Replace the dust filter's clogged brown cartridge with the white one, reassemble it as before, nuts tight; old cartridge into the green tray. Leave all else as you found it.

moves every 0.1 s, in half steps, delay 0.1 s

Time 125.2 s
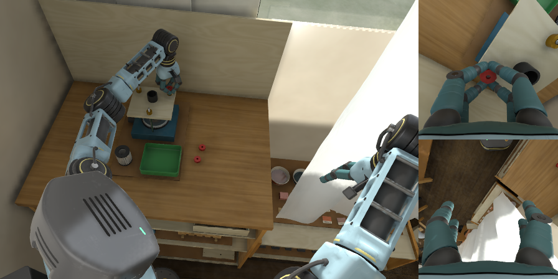C556 R589642312500600500450500586112t519434631i519566631m481566631r481434631e543614256 L476709455499600500419500441000t519506630i519493630m481493630r481506630e434668391

L499496496500348498500e506504499
L499496496500348500500
L499496496500346500500
L499496496500346500500
L499496496502346500500
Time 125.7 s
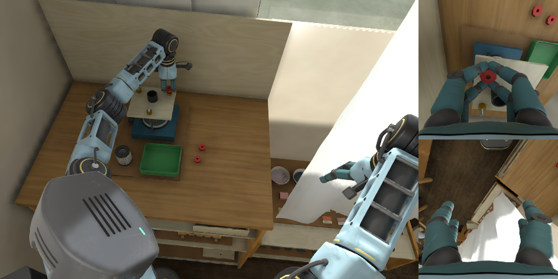C556 R589642312500600500450500586112t519434631i519566631m481566631r481434631e543614256 L476709455500600499518499402000t519506631i519493631m481493630r481506630e436669391

L499496496502348500500
L499496496502348500500e508504501
L499496496500348500500
L499496496500346500500i500513494m500512495
L499498496500346500500
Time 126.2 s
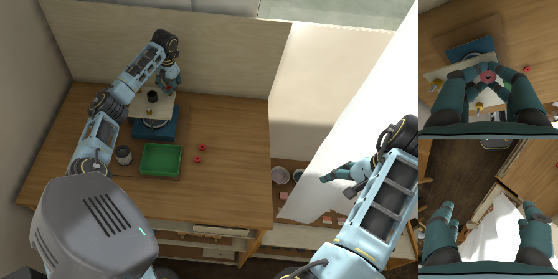C556 R589642312500600500450500586112t519434631i519566631m481566631r481434631e543614256 L476709455500600500596500473000t519506631i519493631m481493630r481506630e436670391

L499498494500354500500
L499496494500396500500
L499490496
L499484496
L499480496t499493497i500511495m500510496r500490496
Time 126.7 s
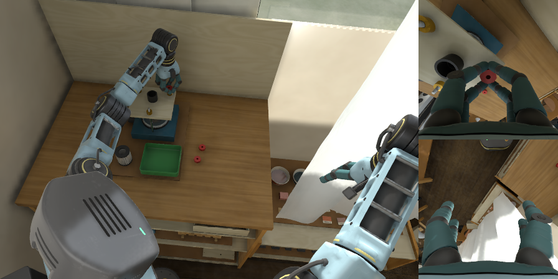C556 R589642312500600500450500586112t519434631i519566631m481566631r481434631e543614256 L476708455500600500582500558000t519506631i519493631m481493630r481506630e438672391

L499478496t499495498i500509496m500508497r500492497
L499478496
Lr500491496
Lt500494497
L499496496
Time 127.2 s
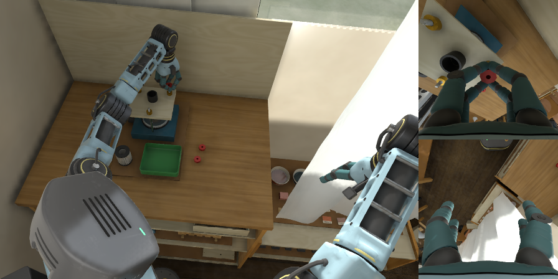C556 R589642312500600500450500586112t519434631i519566631m481566631r481434631e543614256 L476705455500600500581500559000t519506631i519493631m481493631r481507631e439671391

hold
hold
L487486492500524500500
L470476487500548500500
L436476480500568500500
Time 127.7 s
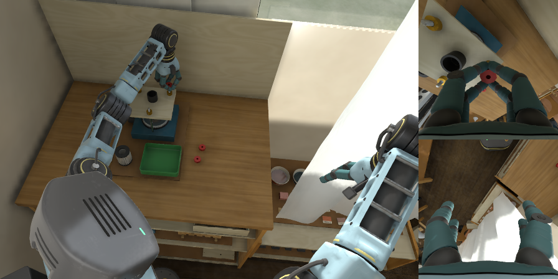C556 R589642312500600500450500586112t519434631i519566631m481566631r481434631e543614256 L476704455500600500582500557000t519506631i519493631m481493631r481507631e438671391

L407484476500572500500t499493497i500511495m500509495r500490495e394476490
L393492473500568500500i500512495m500511495r500488495e370450480
L393494471500562500500t499492496i500513494m500512494r500487494e365388473
L402494469500560500500e387324460
L394492466498564500500e415310447
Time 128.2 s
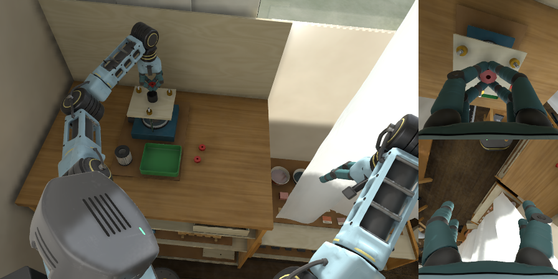C556 R588642312500600500450500586112t519434631i519566631m481566631r481434631e543614256 L458702451500600500599500512000t519506631i519493631m481493630r481506631e416663388

L378494461498566500500
L362496461498570498500
L358506464498572498500
L365524467498574500500
L377546469498574500500
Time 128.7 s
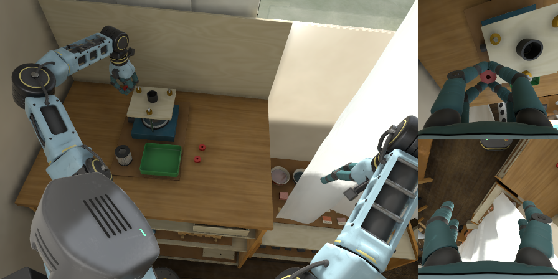C556 R589642311499600500450500586112t519434631i519566631m481566631r481434631e543614256 L437701445500600501594501467000t519506630i519493631m481493630r481506631e401632376

L389568471500574500500
L401586473500574500500
L415602475500576502500
L430612481500576502500
L451622486500576502500
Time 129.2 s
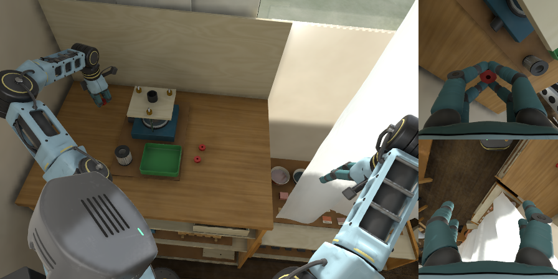C556 R588642312500600500450500586112t519434631i519566631m481566631r481434631e543614256 L411716439501600500560500420000t519506630i519493631m481493630r481506631e393633370

L473628492500576500500
L489630494502576500500
L497624495502576500500
L499606496502574500500
L501584496502566500500
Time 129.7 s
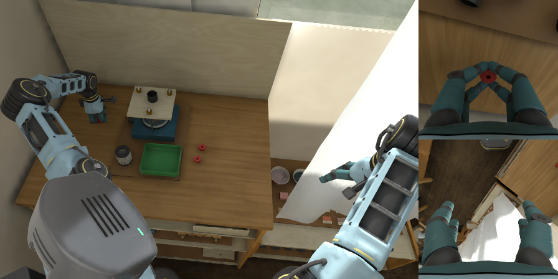C556 R588642312500600500450500586112t519434631i519566631m481566631r481434631e543614256 L404743438500600499508499400000t519506630i519493631m481493630r481506631e395644375

L498558498502544500500
L500536498
L500518498t499493497i500512494m500511495r500489494
Lt499495498i500509496m500508497r500491496
hold
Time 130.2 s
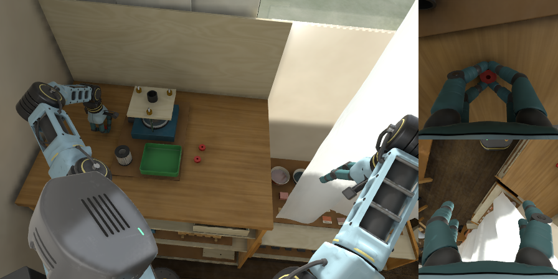C556 R588642312500600500450500586112t519434631i519566631m481566631r481434631e543614256 L404756438500600500478500402000t519506630i519493631m481493630r481506631e399651379

hold
hold
hold
Li500502499r500499499
Li500498500r500502500
Li500498500r500502500
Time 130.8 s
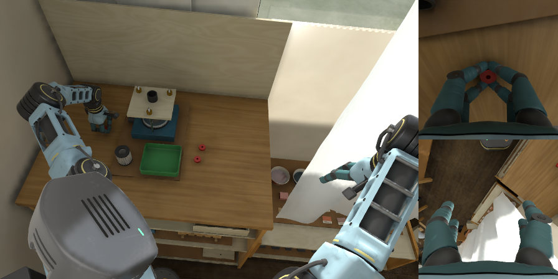C556 R588642312500600500450500586112t519434631i519566631m481566631r481434631e543614256 L404757438500600500478500402000t519506631i519492631m481494631r481508631e399651380

Li500498500m500506497r500502500
Lt499497499i500498500r500502500
Li500498500m501504498r500502500
Li500498500m501502499r500502500
Lt499499499i500498499m501501499r500502499
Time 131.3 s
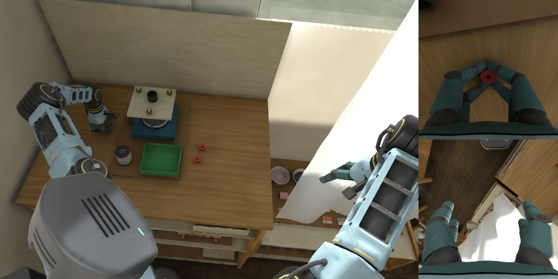C556 R588642312500600500450500586112t519434631i519566631m481566631r481434631e543614256 L404757438500600500478500402000t519504630i519489631m481496630r481511631e399651380

hold
Li500498500r500502500
Li500497500m500503499r500503500
Lr500503500
Lt499498499i500497500m500503498r500503500
